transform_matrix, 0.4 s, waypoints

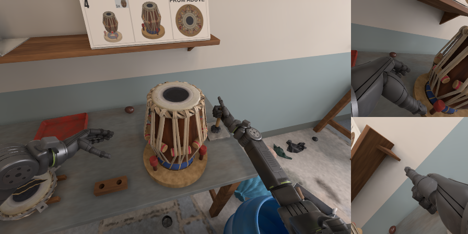R 589 -287 863, 41 90 11, 89 -43 15, 0, tips 56 79 67, 19 37 49, 4 34 45, -10 32 43, -25 39 51. L 452 112 919, -4 -81 -59, -100 0 6, 76, tips 13 5 104, 17 -83 106, 3 -83 105, -11 -84 102, -23 -84 88. Base. Head -14 43. Camera 133 -20 1290, 71 -18 -68, -24 -97 0
right matrix: -0.184 0.892 0.413 0.589 -0.037 -0.426 0.904 -0.287 0.982 0.151 0.111 0.863; gripper: 0.000; thumb: 0.056 0.079 0.067; index: 0.019 0.037 0.049; middle: 0.004 0.034 0.045; ring: -0.010 0.032 0.043; little: -0.025 0.039 0.051
left matrix: 0.048 -0.998 -0.036 0.452 -0.586 0.001 -0.810 0.112 0.809 0.060 -0.585 0.919; gripper: 0.076; thumb: 0.013 0.005 0.104; index: 0.017 -0.083 0.106; middle: 0.003 -0.083 0.105; ring: -0.011 -0.084 0.102; little: -0.023 -0.084 0.088
base: 0.000 0.000 0.000
head: -0.245 0.748

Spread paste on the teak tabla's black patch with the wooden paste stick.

right matrix: -0.180 0.892 0.414 0.589 -0.038 -0.427 0.903 -0.288 0.983 0.147 0.111 0.860; thumb: 0.054 0.080 0.067; index: 0.019 0.038 0.047; middle: 0.004 0.035 0.045; ring: -0.010 0.034 0.041; little: -0.025 0.040 0.051
left matrix: 0.048 -0.998 -0.037 0.452 -0.587 0.001 -0.810 0.112 0.808 0.060 -0.586 0.918; index: 0.018 -0.084 0.106
